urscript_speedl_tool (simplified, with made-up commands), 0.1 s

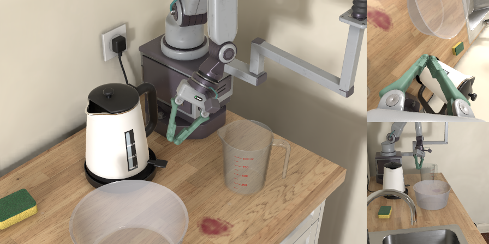R -23 830 1057, -48 81 -34, -88 -47 10, 0. Camera 1924, 0 60 80, 100 1 0

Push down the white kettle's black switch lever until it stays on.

speedl(in_tool([-0.182, -0.046, 0.137, -0.14, -0.54, 0.05]), a=5)
rq_move(255)
